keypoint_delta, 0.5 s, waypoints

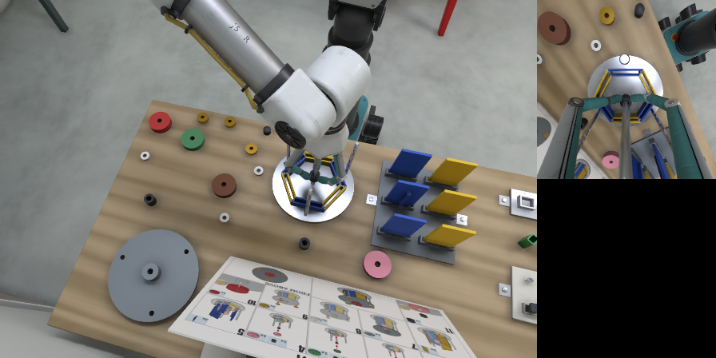R 78 682 318, 0 100 1, 96 -1 26, 17, tips 0 -15 199, 13 6 199, -13 7 199. Camera 738, -3 91 41, 100 3 0

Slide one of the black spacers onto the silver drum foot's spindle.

R500524501514500502486500494t500506498i493495497m508496497
